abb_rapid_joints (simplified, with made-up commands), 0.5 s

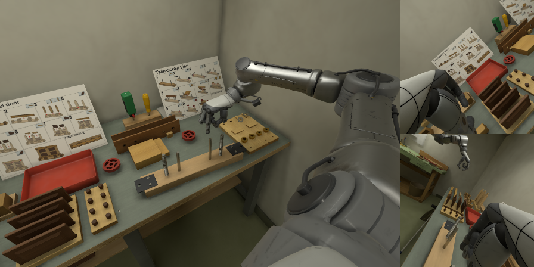R joints 26 87 -30 91 144 -65 -73, 533 -454 1005, 4 34 -94, 36 87 33, 0, tips 22 47 87, 19 51 134, 6 47 80, -11 43 71. L joints 59 78 -50 135 65 -69 55, 575 239 1117, 0 0 -100, -94 34 0, 8, tips 17 -33 123, 18 -68 123, 6 -47 80, -11 -43 71. Torso joints 767. Base. Head -41 40. Camera 119 -57 1475, 58 -50 -65, -65 -76 0
T_ROB_R: MoveAbsJ [26.0,87.0,-30.3,91.1,144.4,-64.6,-73.3], v10, fine, tool0;
T_ROB_R: g_MoveTo 0.0;
T_ROB_R: Set_thumb [22.4,47.3,86.7];
T_ROB_R: Set_index [19.0,51.4,134.4];
T_ROB_R: Set_middle [6.4,47.2,80.3];
T_ROB_R: Set_ring [-10.5,43.4,71.4];
T_ROB_L: MoveAbsJ [59.1,77.7,-50.3,134.7,64.6,-69.4,54.5], v10, fine, tool0;
T_ROB_L: g_MoveTo 8.2;
T_ROB_L: Set_thumb [16.8,-33.1,122.7];
T_ROB_L: Set_index [18.1,-68.5,123.5];
T_ROB_L: Set_middle [6.4,-46.6,79.8];
T_ROB_L: Set_ring [-10.7,-43.4,71.3];
Set_torso [766.6];
Set_base [0.0,0.0,0.0];
Set_head [-40.7,40.1];

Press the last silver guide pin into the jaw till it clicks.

T_ROB_R: MoveAbsJ [24.7,86.1,-29.8,88.0,144.3,-66.9,-75.8], v50, fine, tool0;
T_ROB_R: Set_thumb [22.7,48.0,87.1];
T_ROB_R: Set_index [19.1,51.5,134.4];
T_ROB_R: Set_middle [6.4,47.2,80.2];
T_ROB_R: Set_ring [-10.5,43.4,71.3];
T_ROB_L: g_MoveTo 8.5;
T_ROB_L: Set_thumb [16.6,-33.1,122.7];
T_ROB_L: Set_index [17.8,-68.1,123.3];
T_ROB_L: Set_middle [6.2,-46.7,80.1];
T_ROB_L: Set_ring [-10.7,-43.4,71.4];
Set_base [0.1,0.0,0.0];
Set_head [-40.6,40.2];
